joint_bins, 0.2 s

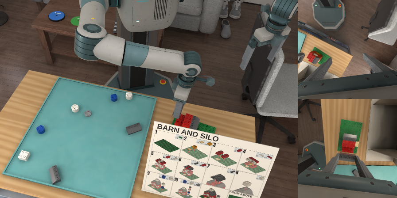R joints 103 15 -103 91 -77 81 20, 606 -2 141, -1 0 -100, 82 -58 0, 63. L joints 114 55 -93 106 108 -102 61, 549 331 287, 0 0 -100, -15 99 0, 128. Torso joints 615. Base. Camera 1213 -349 1064, -58 20 -79, 26 96 6

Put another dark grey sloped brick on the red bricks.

123 125 126 124 124 125 128 105 128 128 128 128 128 128 128 255 128 128 128 128
